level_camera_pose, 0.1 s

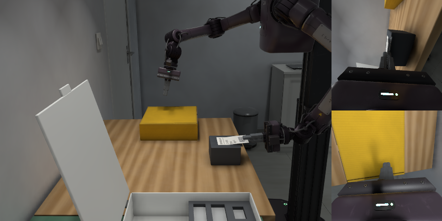R -15 384 1551, -22 95 -24, -98 -21 7, 0. L 292 470 1133, -99 9 6, 9 100 0, 0. Base. Camera 554, -1 29 96, 100 3 0
R496596638478595476402479507000 L573618533401509506509600500000 B500500500

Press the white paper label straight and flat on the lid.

L573617533401513506513599499001
